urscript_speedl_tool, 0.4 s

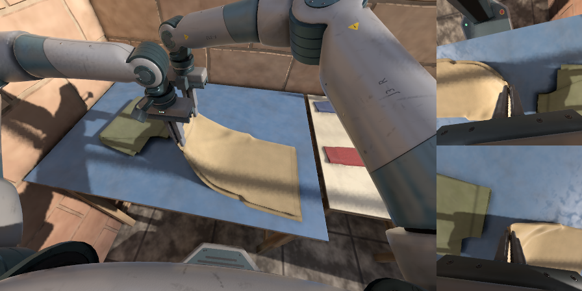R -93 443 490, 6 100 -5, 97 -7 -22, 6. L -124 443 352, 7 100 2, -97 7 22, 6. Base. Head 6 53. Camera 563, 0 80 60, 100 0 0

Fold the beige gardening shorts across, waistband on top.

speedl(in_tool([-0.003, -0.008, -0.075, 0.04, 0.01, 0.00]), a=5) # right
rq_move(246) # right
speedl(in_tool([-0.002, 0.007, -0.074, -0.04, -0.01, 0.00]), a=5) # left
rq_move(243) # left
set_base([0.000, 0.000, 0.000])
set_head([0.00, 0.00])
